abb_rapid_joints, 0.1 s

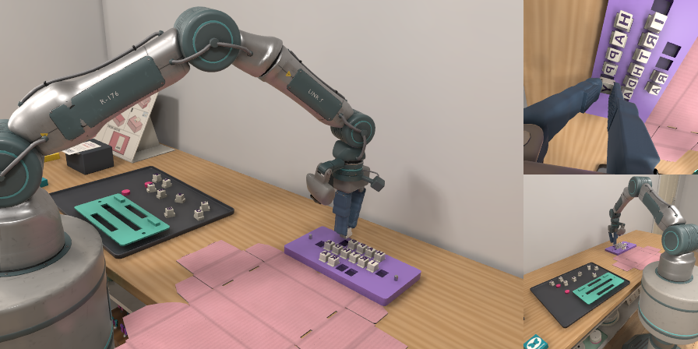R joints 16 56 71 0 53 -114, 687 -184 823, -1 0 -100, -99 -15 1, 16. Torso joints 145. Base. Camera -66 -869 1371, 55 74 -38, 81 -59 2
MoveAbsJ [15.6,55.6,71.3,-0.3,53.3,-113.9], vmax, fine, tool0;
g_MoveTo 15.8;
Set_torso [145.0];
Set_base [0.0,0.0,0.0];

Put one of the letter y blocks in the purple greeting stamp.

MoveAbsJ [15.4,55.5,71.5,-0.3,53.3,-113.7], vmax, fine, tool0;
g_MoveTo 0.4;
